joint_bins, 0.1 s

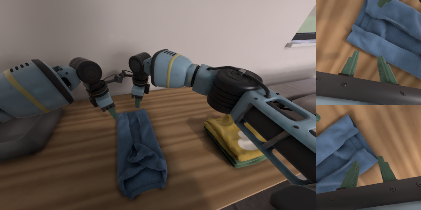R joints 132 8 -92 54 95 -81 -25, 691 -47 838, 16 13 -98, 93 -34 10, 42. L joints 130 20 -86 74 92 -85 -19, 637 72 843, 11 -15 -98, -96 -28 -7, 42. Torso joints 254. Base. Head -16 38. Camera 242 -24 1166, 76 -21 -62, -27 -96 0

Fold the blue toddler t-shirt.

127 126 129 122 129 126 116 97 128 123 127 117 127 127 117 98 128 128 128 128 128 128
